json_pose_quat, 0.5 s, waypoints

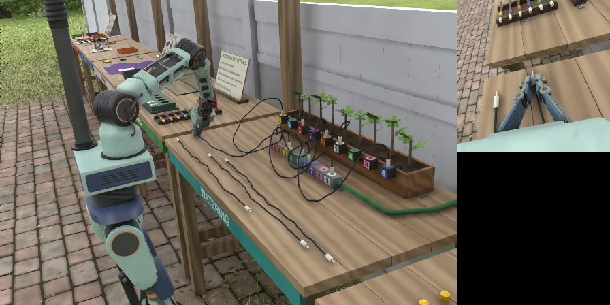R 456 585 883, -3 71 -71, 100 4 0, 11. Base. Camera -160 -1485 1595, 32 87 -36, 92 -38 -9
{"arm": {"position": [0.456, 0.585, 0.883], "rotation": [0.275, -0.641, -0.666, -0.264], "gripper": 0.011}, "base": [0.000, 0.000, 0.000]}

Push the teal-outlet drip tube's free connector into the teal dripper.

{"arm": {"position": [0.459, 0.581, 0.894], "rotation": [0.254, -0.629, -0.687, -0.260], "gripper": 0.000}}
